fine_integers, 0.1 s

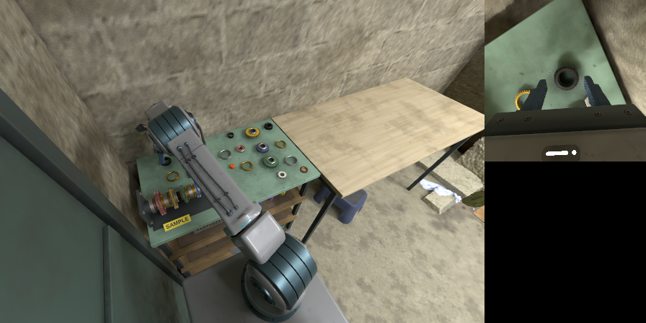R 729 180 53, 9 20 -98, 92 -40 0, 62. Camera -6 117 747, 60 -28 -75, -42 -91 0
72865,18020,5303,-25143,-16548,-2742,6202

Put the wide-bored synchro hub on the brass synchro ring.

73304,18708,3384,-25049,-16469,-2772,6208
